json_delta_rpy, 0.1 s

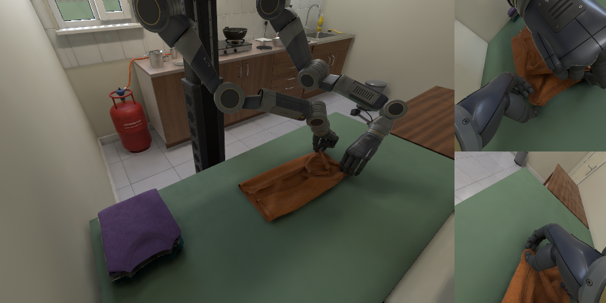R 374 269 813, 0 -2 -100, 1 100 -2, 4, tips 16 41 120, 23 60 123, 6 62 122, -10 40 60, -21 39 54. L 510 268 817, 1 -1 -100, 1 100 -1, 32, tips 15 -25 124, 21 -73 126, 4 -70 125, -13 -69 121, -28 -71 109. Base. Camera 748 -432 1354, -66 43 -61, 56 83 -2

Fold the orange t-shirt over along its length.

{"right": {"position": {"x": 0.6, "y": -0.4, "z": -0.4}, "grip": 0.02, "thumb": {"thumb_x": -0.4, "thumb_y": -2.0, "thumb_z": 1.0}, "index": {"index_x": 0.1, "index_y": 0.4, "index_z": 1.5}, "middle": {"middle_x": 0.1, "middle_y": 0.7, "middle_z": 1.0}, "little": {"little_x": -0.4, "little_y": 1.1, "little_z": -1.2}}, "left": {"position": {"x": -0.2, "y": -0.4, "z": 1.3}, "grip": 0.25, "middle": {"middle_x": 0.0, "middle_y": 1.3, "middle_z": 0.1}}}
